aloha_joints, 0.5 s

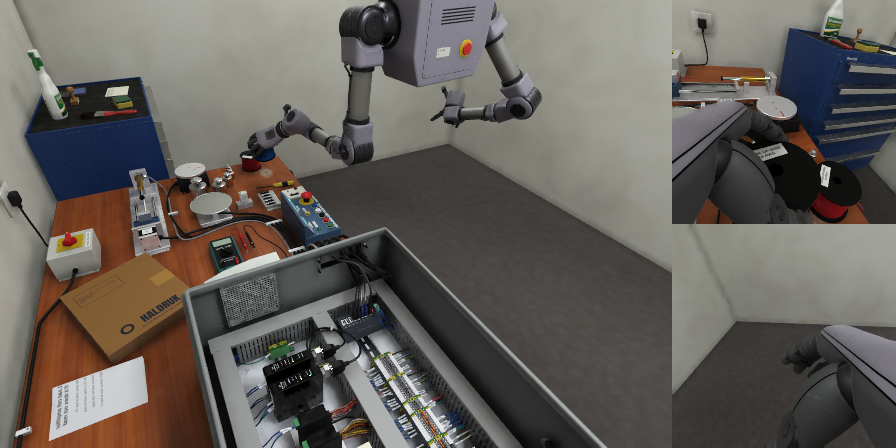R joints -35 27 109 -30 -53 147, 329 -479 136, 70 4 -72, -7 -99 -13, 96, tips 15 -12 123, 26 105 124, 5 106 125, -16 106 122, -40 102 103. L joints -7 3 95 -39 -47 114, 500 362 152, 69 -13 -71, -18 -98 0, 74, tips 15 -9 124, 25 -98 125, 5 -97 125, -15 -96 122, -37 -90 109. Torso joints 562. Base. Camera -883 898 803, 68 -44 -59, -54 -84 0
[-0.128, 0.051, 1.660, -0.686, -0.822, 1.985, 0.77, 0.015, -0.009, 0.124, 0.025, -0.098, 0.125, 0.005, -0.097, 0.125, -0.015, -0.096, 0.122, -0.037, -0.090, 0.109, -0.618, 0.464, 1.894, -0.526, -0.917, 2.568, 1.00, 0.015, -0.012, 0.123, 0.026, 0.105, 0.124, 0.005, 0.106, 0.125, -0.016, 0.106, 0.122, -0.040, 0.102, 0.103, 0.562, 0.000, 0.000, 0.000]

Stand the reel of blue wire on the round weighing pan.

[-0.203, 0.299, 1.692, -0.607, -0.996, 2.269, 0.62, 0.018, -0.048, 0.117, 0.023, -0.073, 0.127, 0.005, -0.081, 0.124, -0.015, -0.089, 0.122, -0.037, -0.091, 0.109, -0.575, 0.549, 1.768, -0.595, -0.749, 2.566, 1.00, 0.015, -0.012, 0.123, 0.026, 0.105, 0.124, 0.005, 0.106, 0.125, -0.016, 0.106, 0.122, -0.040, 0.102, 0.103, 0.562, 0.000, 0.000, 0.000]
